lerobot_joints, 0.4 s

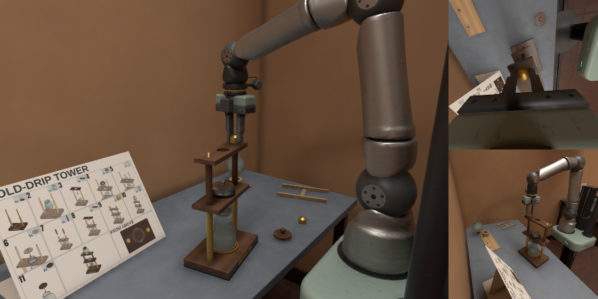R joints 10 4 8 108 -1 68 -87, 451 -13 337, 0 0 -100, -100 8 0, 27. Torso joints 454. Base. Camera -99 708 550, 61 -75 -27, -77 -63 0
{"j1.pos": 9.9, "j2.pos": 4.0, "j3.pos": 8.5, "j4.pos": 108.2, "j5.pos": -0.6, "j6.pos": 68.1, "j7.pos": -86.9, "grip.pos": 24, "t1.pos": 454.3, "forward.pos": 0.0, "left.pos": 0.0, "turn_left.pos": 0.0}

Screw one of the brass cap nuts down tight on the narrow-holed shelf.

{"j1.pos": 7.6, "j2.pos": 3.8, "j3.pos": 6.2, "j4.pos": 108.4, "j5.pos": -0.7, "j6.pos": 67.7, "j7.pos": -36.1, "grip.pos": 13, "t1.pos": 454.3, "forward.pos": 0.0, "left.pos": 0.1, "turn_left.pos": 0.0}
